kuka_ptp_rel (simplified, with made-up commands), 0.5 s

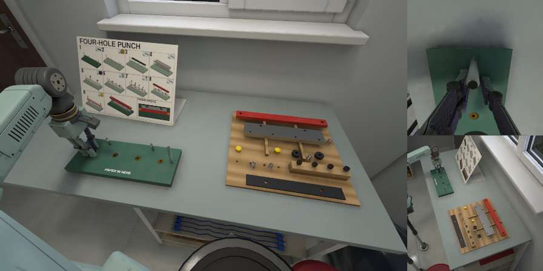R joints -115 97 84 86 83 97 102, 404 538 41, 0 0 -100, 96 28 0, 21. Torso joints 554. Base. Camera 228 34 504, 62 30 -73, 43 -90 0

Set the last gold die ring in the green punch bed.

PTP_REL {A1 0.02, A2 1.15, A3 -1.05, A4 -0.17, A5 -1.07, A6 1.06, A7 -0.13}
GRIP(25.4)
